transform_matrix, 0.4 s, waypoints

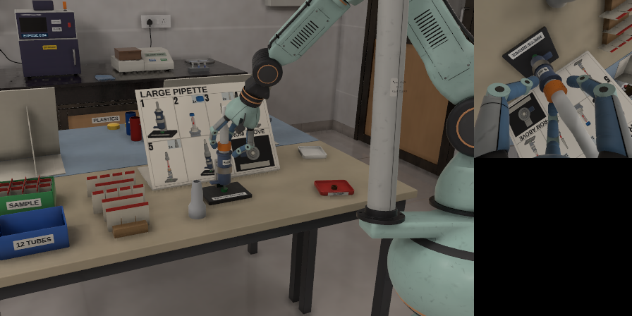R 295 495 152, 28 38 -88, 53 71 47, 52, tips 0 -34 146, 29 17 147, -29 17 147. Base. Camera -902 531 555, 94 -5 -35, -5 -100 1
matrix: -0.800 0.528 0.284 0.295 0.600 0.706 0.376 0.495 -0.002 0.472 -0.882 0.152; gripper: 0.052; thumb: 0.000 -0.034 0.146; index: 0.029 0.017 0.147; middle: -0.029 0.017 0.147
base: 0.000 0.000 0.000

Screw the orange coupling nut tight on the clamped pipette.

matrix: -0.983 0.157 0.098 0.300 0.185 0.869 0.459 0.493 -0.013 0.469 -0.883 0.152; thumb: 0.000 -0.033 0.147; index: 0.030 0.017 0.146
